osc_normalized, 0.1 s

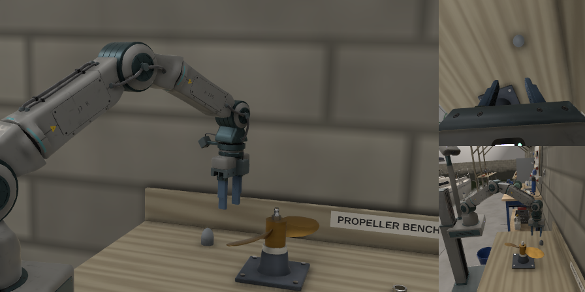R 614 -356 956, -1 0 -100, 91 -41 -1, 52. Camera -788 -529 1337, 98 14 -17, 15 -99 3

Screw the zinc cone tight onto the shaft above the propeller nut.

[0.071, 0.072, -0.074, -0.001, 0.001, 0.288, 0.00]
